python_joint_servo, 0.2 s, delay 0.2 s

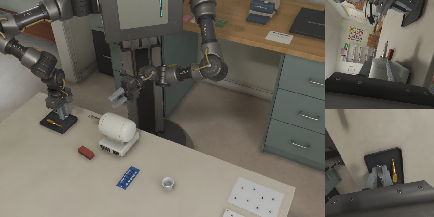R joints 90 70 -123 132 -64 -21 -81, 309 -410 841, 0 0 -100, 75 -67 0, 15. L joints 56 2 -123 109 55 -44 -50, 389 -190 932, 54 -82 -17, -13 12 -98, 40. Torso joints 757. Base. Camera 1548 -199 1876, -74 14 -66, 21 98 -3
right.servo_j([1.578, 1.216, -2.151, 2.308, -1.121, -0.372, -1.407])
right.gripper.move(0.015)
left.servo_j([0.974, 0.031, -2.144, 1.908, 0.958, -0.765, -0.871])
left.gripper.move(0.040)
torso.move(0.757)
base.move(0.000, 0.000, 0.000)

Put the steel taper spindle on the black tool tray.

right.servo_j([1.579, 1.215, -2.151, 2.309, -1.122, -0.372, -1.405])
right.gripper.move(0.000)
left.servo_j([0.962, 0.042, -2.127, 1.926, 0.957, -0.763, -0.898])
